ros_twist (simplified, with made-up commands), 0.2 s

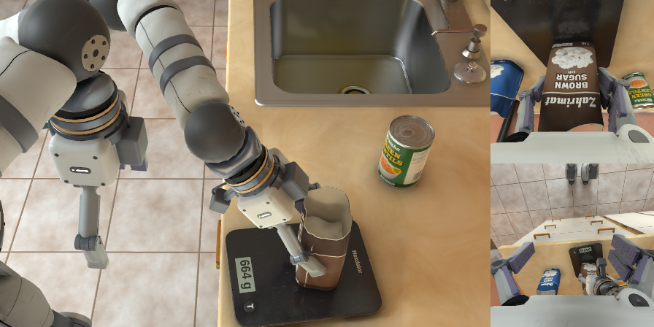R 337 -71 237, 0 0 -100, 0 100 0, 120. L 569 14 91, 58 -3 -82, 4 100 -1, 80. Camera 511 -423 739, -6 65 -75, 100 9 0

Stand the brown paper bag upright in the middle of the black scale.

right_twist: {linear: {x: 0.000, y: 0.000, z: 0.000}, angular: {x: 0.00, y: 0.00, z: 0.00}}
right_gripper: {position: 0.120}
left_twist: {linear: {x: 0.002, y: -0.001, z: -0.003}, angular: {x: -0.01, y: 0.02, z: 0.00}}
left_gripper: {position: 0.120}
